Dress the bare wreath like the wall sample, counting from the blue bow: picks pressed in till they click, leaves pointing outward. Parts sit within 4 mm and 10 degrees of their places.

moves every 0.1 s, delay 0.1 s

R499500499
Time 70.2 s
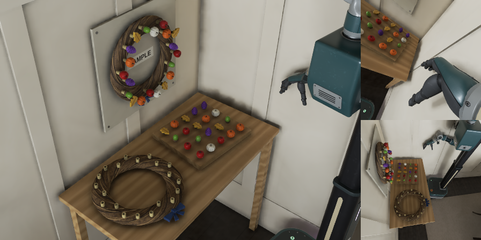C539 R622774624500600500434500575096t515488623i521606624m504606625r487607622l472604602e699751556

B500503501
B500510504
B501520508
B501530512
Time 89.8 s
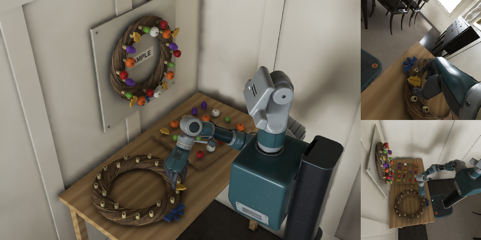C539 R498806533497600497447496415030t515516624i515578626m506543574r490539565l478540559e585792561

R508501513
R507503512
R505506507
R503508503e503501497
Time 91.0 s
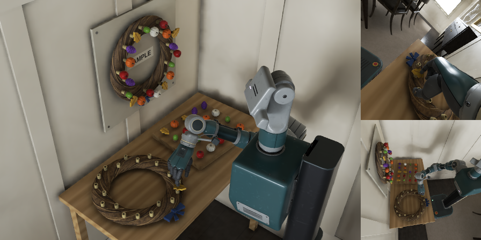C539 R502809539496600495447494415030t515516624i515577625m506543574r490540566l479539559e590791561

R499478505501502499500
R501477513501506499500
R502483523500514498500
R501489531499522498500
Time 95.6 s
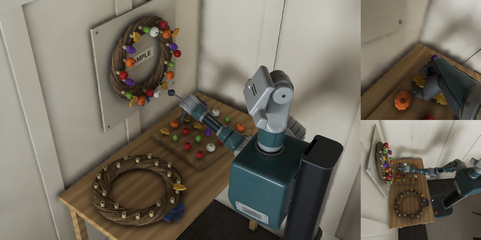C539 R506817644472594520548496588030t515516624i515578626m506543574r490540566l479539559e569794557

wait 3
Rt500502500i500497500
Rt500508500i500491500
Rt500502500i500498500
Rt500506500i500494499m500500498r500500498l500500499
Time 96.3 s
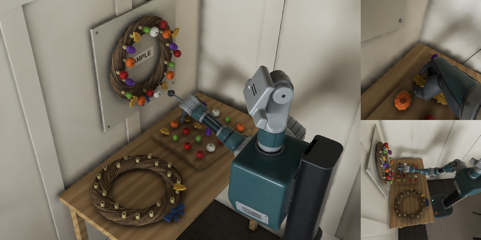C539 R506818644472594520548496588026t515518624i515575626m506543574r490540566l479539559e569794557

Rt500502500i500496500m499500500r500501500l500499500
Rt500503500i500495500r500500501
Rt500503500i500497500m500500501r500500501l500500501
Rt500504500i500501500
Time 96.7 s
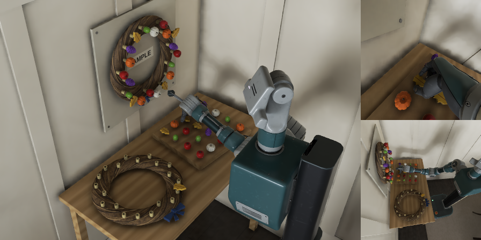C539 R506818644472594520548496588019t515522624i515570626m506543574r490540566l479539559e569794557

Rt500501500i500498500
Rt500504499i500493498m500500499r500500498l500500498
Ri501491498m500500497r500500497l501500497
Rt500506499i501492498
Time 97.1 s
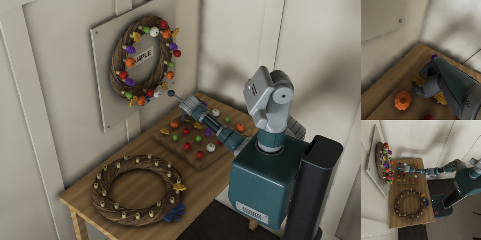C539 R506818644472594520548496588018t515523624i515570626m506543574r490540566l478539559e569794557

Rm500500497r500500497l501501497
Ri500494499m500500497r500500497
Rm500500497l500500498
R500499498m500500497r500501497l500500498
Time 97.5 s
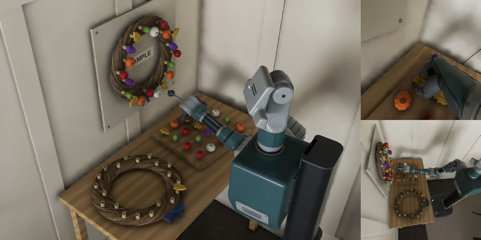C539 R506818644472594520548496588018t515523624i515568625m506543570r490540562l479540556e569794557

R500493498
R500484498500499500500m500501498
R500471499500497501500i501493499m500501498r499501499l500501499
R500461497500493500500
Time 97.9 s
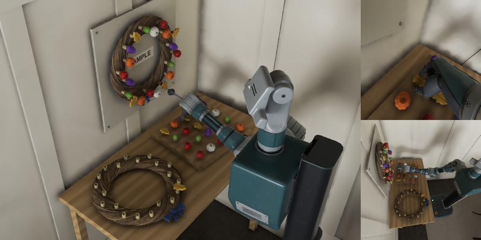C539 R506815644472594520548496588018t515523624i515569625m506544567r491541559l479540554e569793557

R497460488500485500500
R493464478500478500500
R489473468500472500500e519499505
R486482461500469500500e520500504
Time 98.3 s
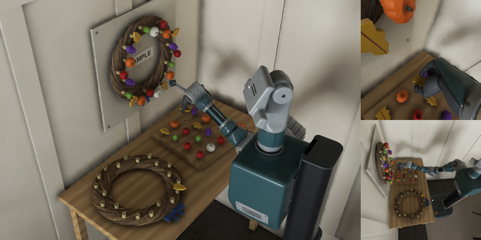C539 R505799640468594514530496595018t515523624i515568625m506544565r490541558l478541553e572792560

R485490458500468499500
R484494457500468500500
R484496456499468500500
R484497456499468500500
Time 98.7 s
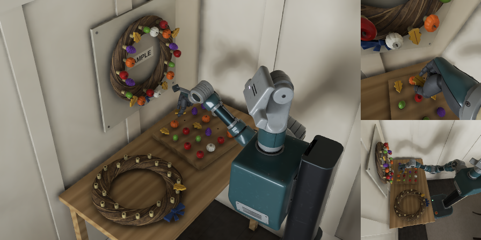C539 R499793623466594499485495599018t515523624i515568625m506544565r490541558l478541553e580793560

R484498456499468500500
R484498457499468500500
R483499456499468500500
R483499456500468501500
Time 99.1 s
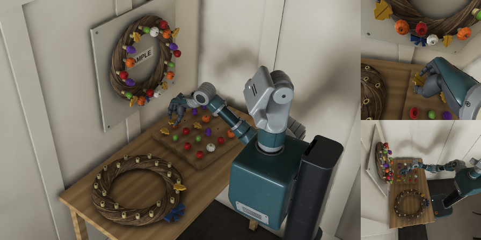C539 R492791605470594484443496582018t515523624i515568625m506544565r490541558l478541553e584793560

R482500456500468501500
R482501458499468500500
R478502461499468500500
R474502466499469500500
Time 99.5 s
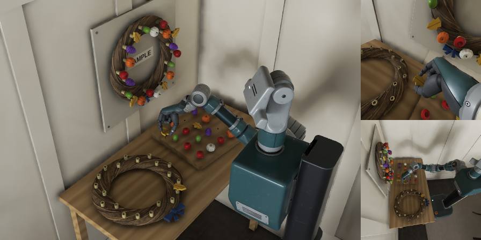C539 R485791587480594472412495548018t515523624i515568625m506544565r490541558l478541553e582791562

R472503482499470500500
R471505499499473500500
R474506511499480500500
R480507512500488501500
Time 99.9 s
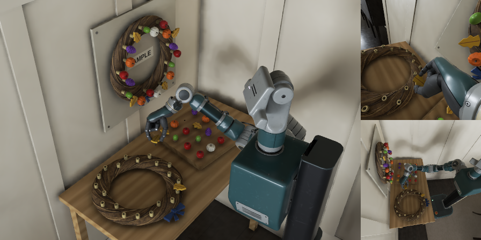C539 R473792579494594466400496506018t515523624i515568625m506544565r490541558l478541553e569785566

R489507508500495501500
R496507503
R499506500501500500500
R500504499
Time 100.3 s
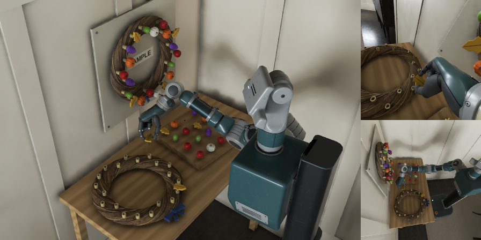C539 R468794582498594465400495494018t515523624i515568625m506544565r490541558l478541553e562781568

hold
hold
hold
R501511497
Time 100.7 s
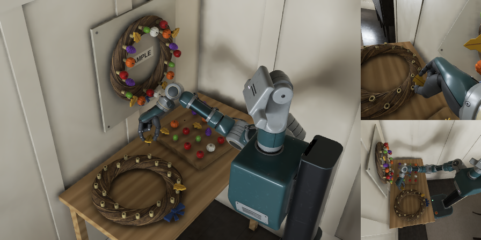C539 R468795582498594466400495494018t515523624i515568625m506544565r490541558l478541553e562782568

R502520496
R502524496
R501520498
R500517499
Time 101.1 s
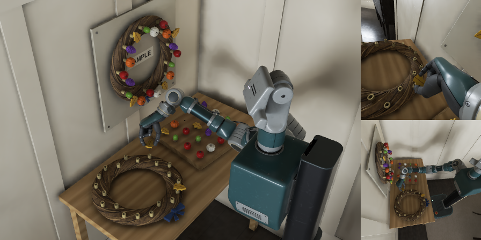C539 R468803582498594466400496494018t515523624i515568625m506544565r490541558l478541553e563784566

R500512499
R500509499
R501508499
hold
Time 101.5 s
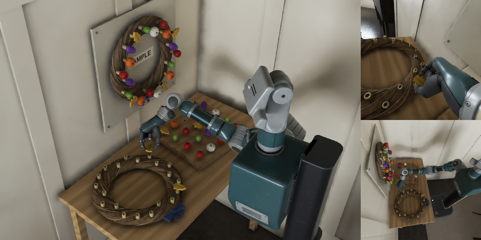C539 R468808582498594466400495494018t515523624i515568625m506544565r490541558l478541553e564786565

hold
R500500499
hold
R500501499
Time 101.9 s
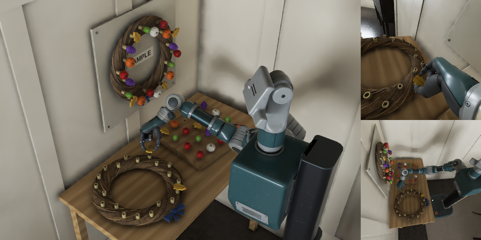C539 R468809582498594466400495494018t515523624i515568625m506544565r490541558l478541553e564786564

R500504498
R500507498
R501506499
hold
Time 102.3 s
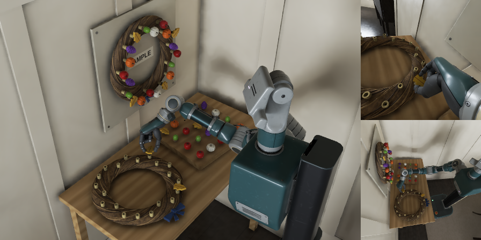C539 R468810582498594466400496494018t515523624i515568625m506544565r490541558l478541553e564786564

hold
hold
R500501499t500503499i501497499
R500502499t500499500i500499500
Ri500501500
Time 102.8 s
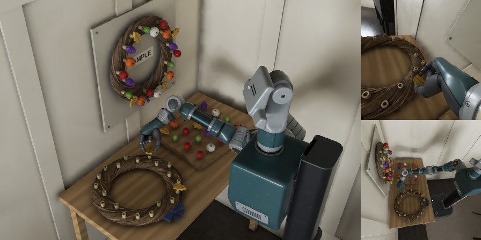C539 R468811582498594466400495494018t515523624i515569625m506544565r490541558l478541553e564786564

Rt500498500i500502500
Rt500498500i500502500
R500498499t500497500i500502500
R500494498t500494500i500507500m500499503r500500502l500500502
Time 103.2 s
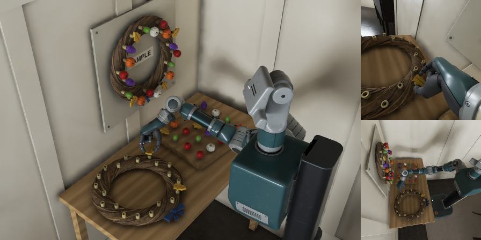C539 R468811582498594466400496494021t515521624i515571625m506544565r490541558l478541553e564786564

R500490498t500495500m500500506r500499505
R501490499m500500506l501497503
R501492499m500500505r500499505l501498503
Rm500500503r500500502l501499504
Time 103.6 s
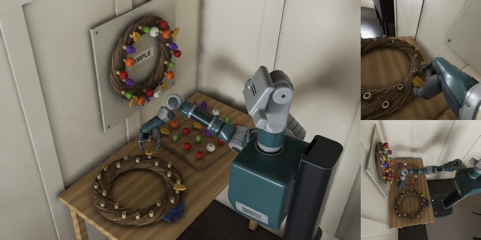C539 R468808582498594466400495494030t515516624i515578626m506544570r490540562l478540555e564786564

R500499499m500500502r500500502
hold
Rm500500501r500500501l500500501
R502501498
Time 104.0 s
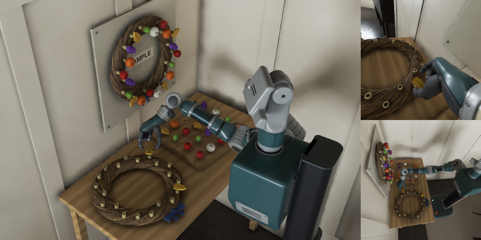C539 R468807582498594466400495494030t515516624i515578626m506544573r490540565l479539559e564785565

R508500498
R514499499
R517499499
R516501498
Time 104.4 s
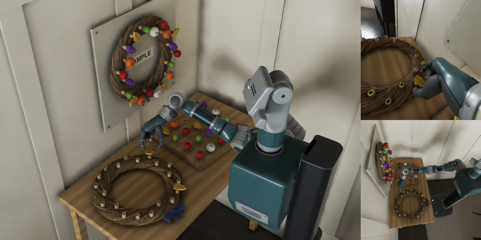C539 R471806582498594466400495495030t515516624i515578626m506544574r490540566l479539560e567786565

R511505498
R505508498
R501509499
R500509499
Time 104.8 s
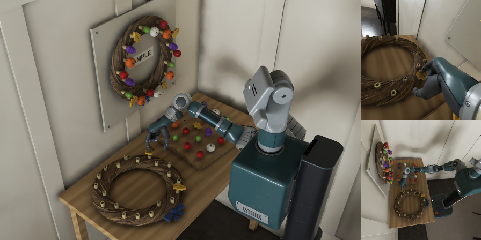C539 R476808581497594466400495495030t515516624i515578626m506544574r490540566l479539560e571788564

R500509499
R501511498
hold
hold
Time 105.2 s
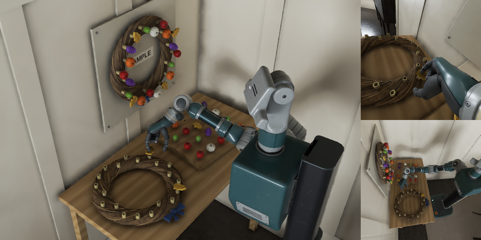C539 R475809582496594466400494495030t515516624i516577625m506544574r490540566l479539560e571788564

R501511498
R502512498
hold
Ri498502500
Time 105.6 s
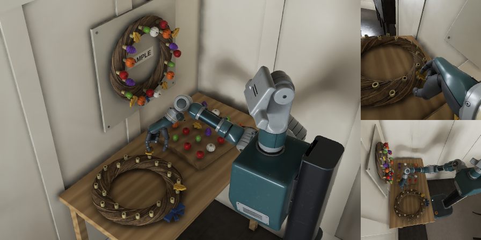C539 R475809582495594466400493495030t515516624i516577625m506544574r490540566l479539560e571788564

hold
hold
R500498498i497502501
R500486499500499496500
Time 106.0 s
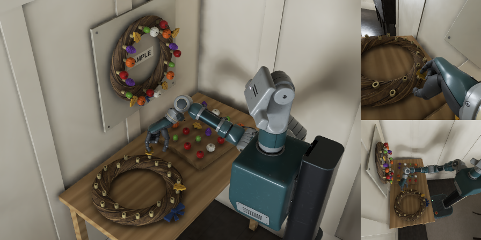C539 R475810582495594466400493495030t515516624i516577625m506544574r490540566l479539560e572788564

R503476504
R510473510502498499500i501499500
R522479522504496500500i502498500
R531485533506493501500
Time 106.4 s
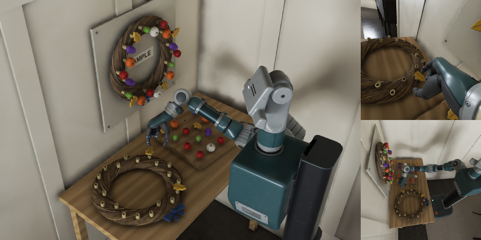C539 R477802584498594466400496493031t515516624i513580626m506544574r490540566l479539560e571785567

R538492541508491501500
R540496544509489501500
R541498545509489502500
R541499545509489502500
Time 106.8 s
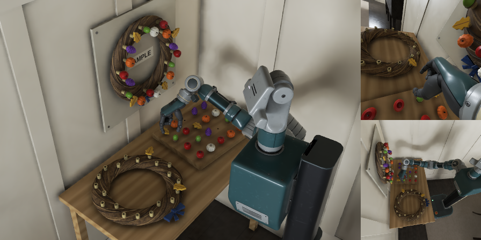C539 R492798601500597477402496480030t515515624i515578626m506544574r490540566l479539560e579779574

R541501545509489502500
R541503545509489503500
R537506540508490503500
R531510532507491503500
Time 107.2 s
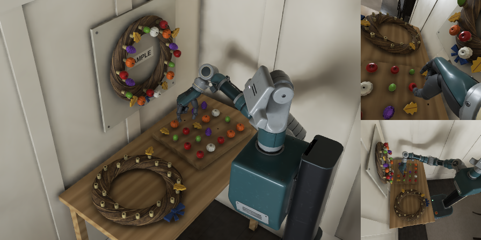C539 R510798621499599489407495465030t515515624i515578626m506544574r490540566l479539560e585771579

R520513520506493502500
R510516510504495501500
R504514502
R501510499501499500500
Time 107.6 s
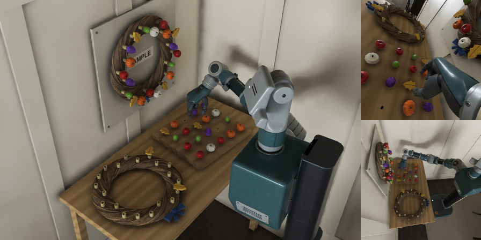C539 R519804631497600497411495454030t515515624i515578626m506544574r490540566l479539560e587768581

R500506498
R500504499
hold
hold
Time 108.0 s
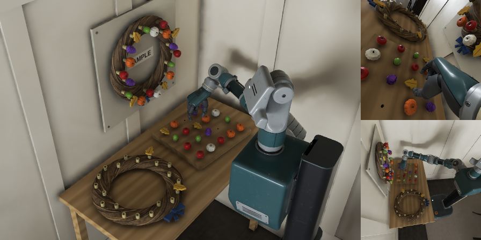C539 R519807631497600497412496454030t515515624i515578626m506544574r490540566l479539560e587769581

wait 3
R501499497
hold
hold
R500500499
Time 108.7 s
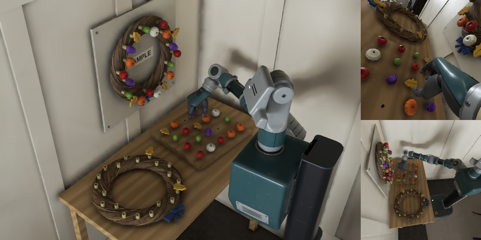C539 R519807631497600497412496454030t515515624i515578626m506544574r490540566l479539560e587769580

hold
R500502499
R501511499
R501520499
R501522499501500501500
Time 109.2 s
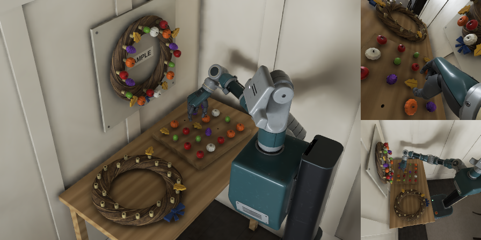C539 R519808631497600497411496454030t515515624i515578626m506544574r490540566l479539560e587770580

R501519499
R502514499
R501509499
R500505499
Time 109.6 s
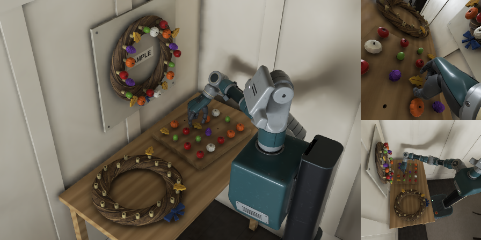C539 R519816631496600498412495454030t515515624i515578626m506544574r490540566l479539560e587772579

R500502499
hold
hold
Rt500503500i500496500
Rt500508500i500491500
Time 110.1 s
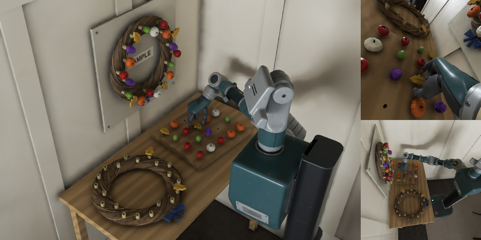C539 R519818631496600498412495454030t515516624i515578626m506544574r490540566l479539560e586772579

Rt500511500i500494500
Rt500504500i500494499
Rt500503500i500496500
Rt501500500i500496499
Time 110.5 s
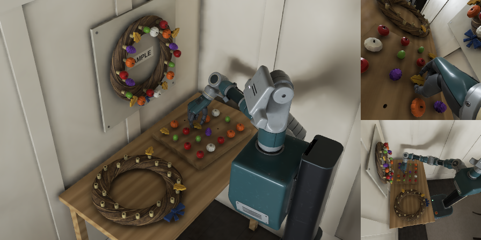C539 R519818631496600498412495454019t515523624i515571625m506544574r490540566l479539560e586772579

Rt501506499i501493499m500500498r500500498l500501498
Rm500500497r500500497l501500497
Rt500508499m500500497l501500497
Ri500494499m500500497r500500497l501501498
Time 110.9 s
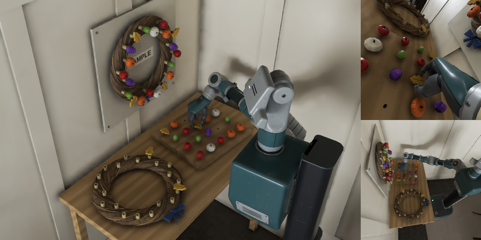C539 R519818631496600498412495454018t515523624i515569625m507544572r490540564l479539557e586772579

Rm500500497r500500497l500500498
Rm500500497l500500498
Rt500506499m500500497r500501497l500500498
R501499498
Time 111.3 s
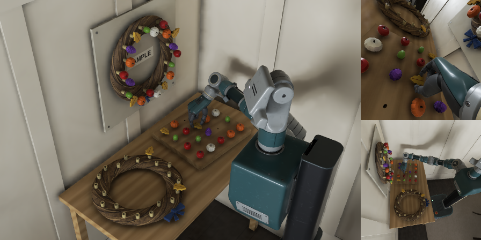C539 R519818631496600498412495454017t515524625i515569626m507544568r490540561l479539555e586772579

R500492498m500500498l500501499
R500484498
R500471498500502500500
R498463496500505500500
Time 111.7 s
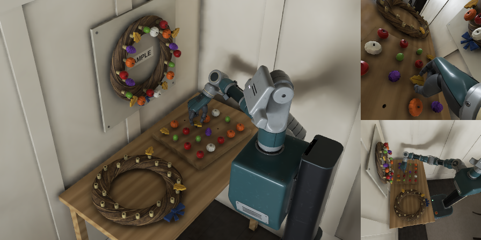C539 R519813631496600498411496454017t515524625i515569626m507544566r490541559l478540553e587772579

R488462488500511500500
R476467478500516500500
R464475468500519500500
R456483462500521500500
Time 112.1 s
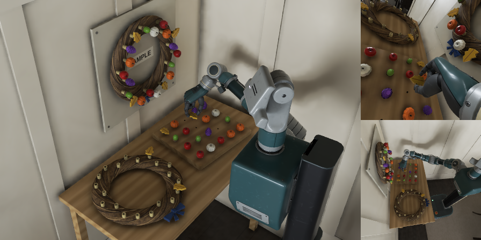C539 R513798626496600499405496471017t515524625i515569626m507544566r490541559l478540553e590771579

R452491458500522500500e485518488
R451494458500523501500
R451496458500523501500
R452497458500523501500
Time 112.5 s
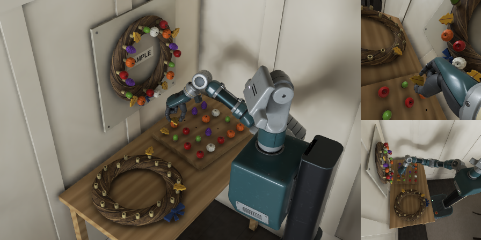C539 R492793610496600501400496502017t515524625i515569626m507544566r490541559l478540553e585779574

R452498458500522501500
R451498458500522500500
R451498459500523500500
R451499459500523501500
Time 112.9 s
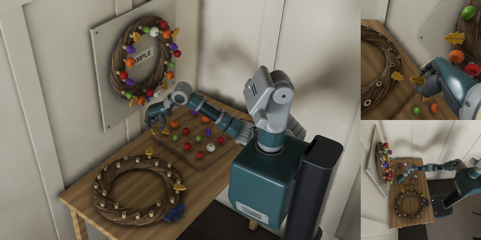C539 R471792593496600502406496534017t515524625i515569626m507544566r490541559l478540553e570784568

R452500459500523501500
R451500459500523500500
R451500459500522500500e446487475
R451501459501522500500e450476483
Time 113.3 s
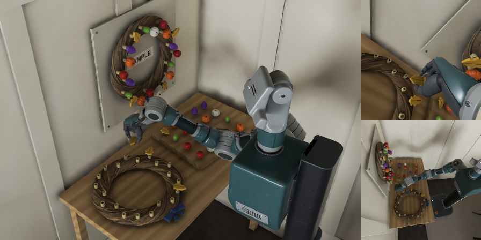C539 R450791575497600502422496563017t515524625i515569626m507544566r490541559l478540553e549785557

R452501460501523500500e449471478
R452501461500523500500e446470467
R454503461500521500500e449465466
R460504466500519500500e456458471
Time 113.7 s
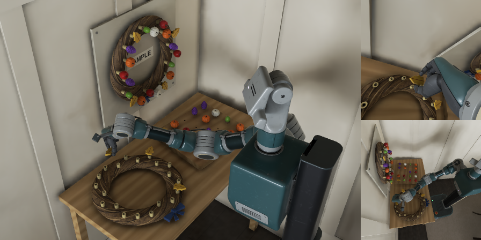C539 R430792559498600503447496584017t515524625i515569626m507544566r490541559l478540553e527775546

R472505476500515501500e468462480
R483506485500510501500e479473485
R493508493e490486493
R498507497e496493499
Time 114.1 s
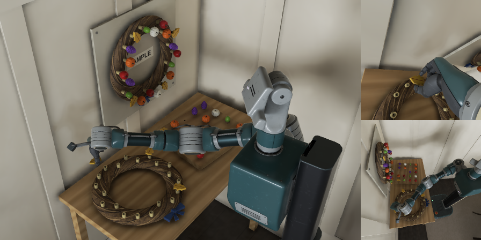C539 R419794550499600504464496593017t515524625i515569626m507544566r490541559l478540553e513761537

R501506499e499496502
R501504500e499496503
hold
hold
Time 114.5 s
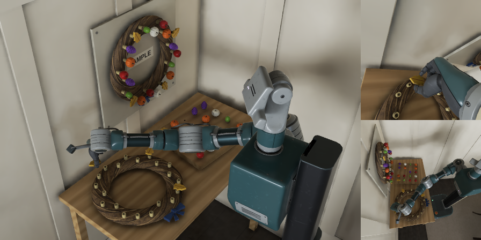C539 R418796550498600504463496593017t515524625i515569626m507544566r490541559l478540553e512759537

hold
R501509498e499497501
R501517499e500497503
R501520500t499506499i501493499r500501499l500500499e500497503
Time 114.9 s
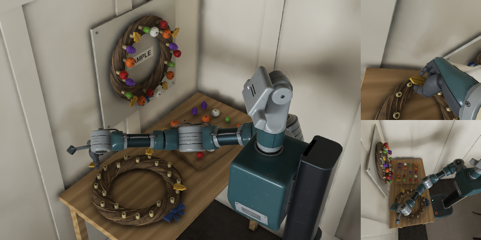C539 R418798550498600504463496593017t515524625i515569626m507544566r490541559l478540553e512759538

R501517499e499497502
R501515499e499497501
R501512499e499497500
R501509499e499496500
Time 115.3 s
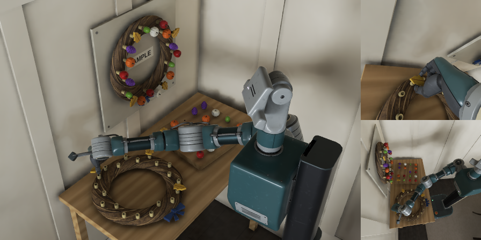C539 R418805550498600504463495593017t514524625i515569626m507544566r490542558l478540553e513759539

R501508499e499496500
hold
hold
hold
